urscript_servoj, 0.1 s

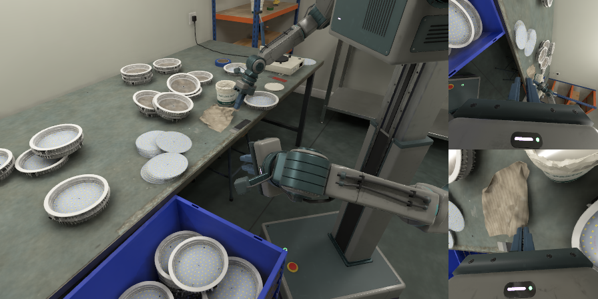R joints -37 53 104 47 -37 -113, 330 -489 802, 41 11 -90, -72 -56 -40, 2. L joints -3 22 115 75 -80 -151, 463 171 1003, 24 -83 -51, 10 -50 86, 12. Torso joints 880. Camera 607 657 1412, -15 -79 -59, -98 19 -1
servoj([-0.6494, 0.9220, 1.8237, 0.8152, -0.6467, -1.9802]) # right
rq_move(251) # right
servoj([-0.0449, 0.3858, 2.0107, 1.3160, -1.4005, -2.6338]) # left
rq_move(226) # left
set_torso([0.880])

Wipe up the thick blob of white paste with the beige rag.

servoj([-0.6754, 0.9284, 1.7910, 0.8761, -0.6166, -2.1093]) # right
rq_move(246) # right
